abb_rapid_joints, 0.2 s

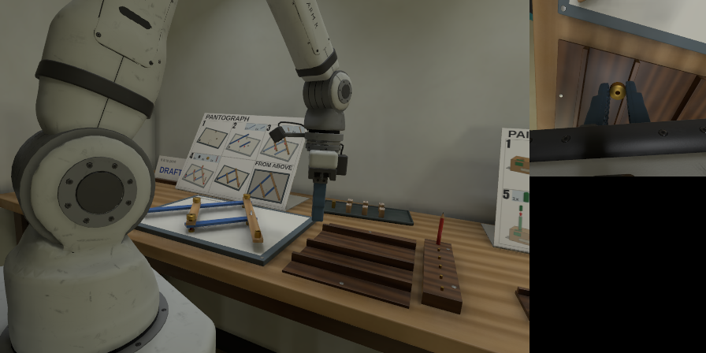R joints 2 12 127 -1 41 -130, 449 -15 866, -1 -1 -100, 78 63 -1, 19. Torso joints 394. Camera -26 -360 1038, 68 71 -18, 73 -68 5
MoveAbsJ [1.8,12.3,127.2,-0.9,40.8,-130.0], vmax, fine, tool0;
g_MoveTo 19.0;
Set_torso [393.7];

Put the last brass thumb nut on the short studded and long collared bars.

MoveAbsJ [-7.1,12.5,127.2,-0.1,40.9,-143.2], vmax, fine, tool0;
g_MoveTo 11.0;
